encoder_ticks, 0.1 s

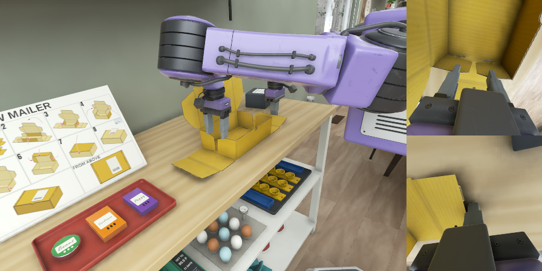R joints 88 49 75 93 -67 -86 66, 529 -242 14, 0 2 -100, 6 -100 -2, 0. L joints 105 40 65 101 -56 -87 -5, 506 159 86, 1 0 -100, -100 -5 -1, 55. Torso joints 759. Base. Camera -9 668 423, 68 -59 -43, -69 -72 -10
3049,2607,2898,3105,1290,1068,2795,0,3243,2505,2790,3192,1409,1061,1990,55,759,0,0,2048

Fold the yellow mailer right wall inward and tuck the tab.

3040,2633,2928,3103,1350,1102,2732,0,3233,2500,2789,3178,1410,1063,1980,56,759,0,0,2048
